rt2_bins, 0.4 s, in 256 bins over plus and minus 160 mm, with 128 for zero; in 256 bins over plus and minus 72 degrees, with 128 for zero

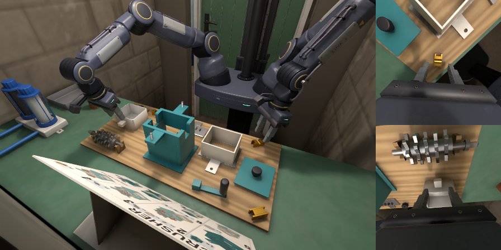R 542 -376 102, -34 0 -94, 0 -100 0, 50. L 364 159 66, 11 -13 -99, -78 -63 0, 48. Camera 917 147 513, -68 -37 -63, -46 89 -2

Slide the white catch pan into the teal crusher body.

0 123 129 103 128 128 128 139 128 128 128 128 128 128 144
